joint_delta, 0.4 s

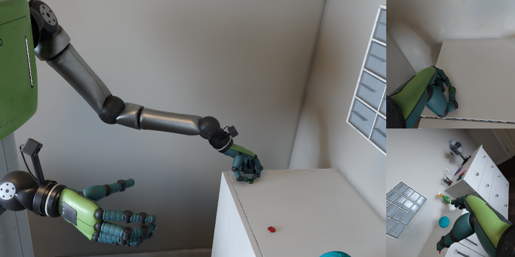R joints -19 20 -3 137 -19 -36 124, 474 -234 243, 83 55 -7, 55 -83 -3, 96, tips 15 -12 123, 21 106 124, 4 106 125, -13 107 122, -28 104 102. L joints 30 16 -17 67 13 -47 60, 717 241 1, 31 -44 -85, -80 -60 1, 7, tips 18 -30 107, 18 -62 108, 6 -44 68, -10 -41 60, -21 -40 54. Camera 615 -766 674, -8 89 -45, 99 13 7

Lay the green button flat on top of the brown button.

L500500500499500500500505t500503500i500497500m500500500r500500500l501501500
